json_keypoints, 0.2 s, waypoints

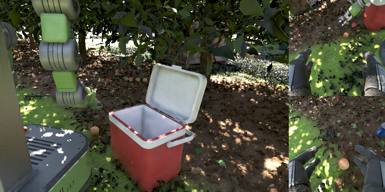R 568 15 225, 69 38 -62, 37 -92 -14, 95, tips 18 -56 146, 18 55 147, -18 55 147, -18 -55 147. L 271 319 339, 72 -39 -58, -63 -72 -30, 126, tips 18 74 147, 18 -74 147, -18 -74 147, -18 74 147. Camera -481 -642 741, 91 25 -34, 27 -96 2
{"right": {"points": [484.7, -30.1, 299.2, 546.0, 67.8, 233.1, 589.0, -37.4, 217.0], "thumb": [18.4, -55.6, 146.4], "index": [18.4, 55.3, 146.7], "middle": [-18.4, 55.1, 146.6], "ring": [-18.4, -55.4, 146.6]}, "left": {"points": [184.9, 365.3, 408.7, 225.2, 266.1, 317.7, 316.9, 371.2, 361.1], "thumb": [18.4, 74.0, 146.6], "index": [18.4, -74.1, 146.5], "middle": [-18.4, -74.1, 146.5], "ring": [-18.4, 74.1, 146.5]}}

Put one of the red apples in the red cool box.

{"right": {"points": [477.8, -38.4, 286.3, 532.4, 52.3, 205.7, 581.2, -51.8, 203.7], "thumb": [18.4, -55.4, 147.0], "index": [18.4, 55.6, 146.6], "middle": [-18.4, 55.4, 146.6], "ring": [-18.4, -55.7, 146.6]}}
